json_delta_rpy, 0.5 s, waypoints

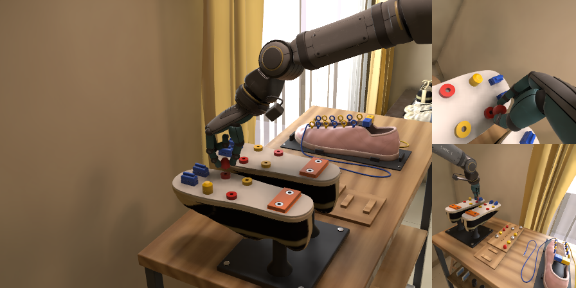R 590 152 191, 0 0 -100, 92 40 0, 5, tips 6 26 104, 14 51 105, 5 38 53. Base. Camera 142 851 612, 50 -76 -42, -85 -53 -6

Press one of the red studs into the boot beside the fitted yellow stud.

{"arm": {"position": {"x": -1.3, "y": 3.0, "z": -10.7}, "rotation": {"roll": 0.0, "pitch": 0.0, "yaw": -0.1}, "grip": 0.00, "thumb": {"thumb_x": 2.9, "thumb_y": 9.7, "thumb_z": -2.4}, "index": {"index_x": 1.2, "index_y": -9.4, "index_z": -3.2}, "middle": {"middle_x": 0.0, "middle_y": -0.1, "middle_z": 0.6}}, "base": {"forward": -0.1, "left": 0.1, "turn_left": 0.0}}
